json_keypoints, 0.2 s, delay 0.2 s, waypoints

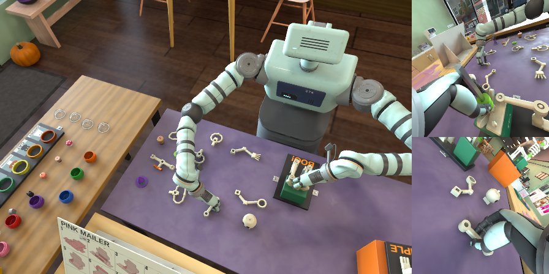R 649 -181 12, 0 0 -100, 20 98 0, 12, tips 13 27 105, 18 53 105, 4 52 105. L 479 99 135, -23 -26 -94, -75 66 0, 23, tips 12 -24 104, 17 -59 106, 3 -59 108. Base. Camera 1005 32 1098, -49 -28 -82, -41 91 -7
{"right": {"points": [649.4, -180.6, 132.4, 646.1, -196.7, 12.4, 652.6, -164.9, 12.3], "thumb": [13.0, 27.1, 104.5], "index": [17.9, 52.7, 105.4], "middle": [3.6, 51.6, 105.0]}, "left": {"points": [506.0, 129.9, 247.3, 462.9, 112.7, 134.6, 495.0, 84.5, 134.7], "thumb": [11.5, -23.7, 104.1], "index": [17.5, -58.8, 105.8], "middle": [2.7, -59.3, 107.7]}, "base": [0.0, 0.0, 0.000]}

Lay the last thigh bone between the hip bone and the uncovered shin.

{"right": {"points": [649.6, -180.6, 130.9, 647.5, -190.6, 11.0, 651.5, -171.0, 10.9], "thumb": [13.5, 46.5, 98.9], "index": [17.9, 47.7, 105.4], "middle": [3.7, 41.8, 103.2]}, "left": {"points": [505.2, 129.6, 246.3, 467.8, 108.1, 133.4, 489.6, 89.1, 133.5], "thumb": [11.4, -33.8, 101.5], "index": [16.5, -54.6, 105.1], "middle": [3.2, -52.1, 105.8]}, "base": [-0.1, -0.3, 0.000]}
